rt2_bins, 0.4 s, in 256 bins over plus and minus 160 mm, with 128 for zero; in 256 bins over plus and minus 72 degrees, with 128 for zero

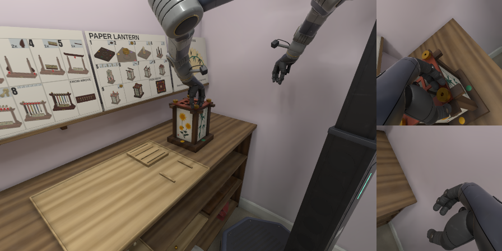R 303 -198 328, 0 0 -100, 83 -56 0, 34, tips 15 23 125, 24 71 126, 6 71 125, -10 40 67, -21 39 60. L 410 223 233, -1 1 -100, -34 94 1, 34, tips 15 -22 125, 24 -72 126, 7 -71 125, -10 -40 66, -22 -40 59. Base. Camera -256 693 498, 76 -49 -41, -53 -85 3

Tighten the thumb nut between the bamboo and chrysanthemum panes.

0 128 128 128 128 128 128 165 128 128 128 128 128 128 128 128 128 128 128 128 128 128 128 128 127 128 128 129 178 163 128 128 128 128 128 128 128 128 128 128 128 128 129 129 128 128 128 128
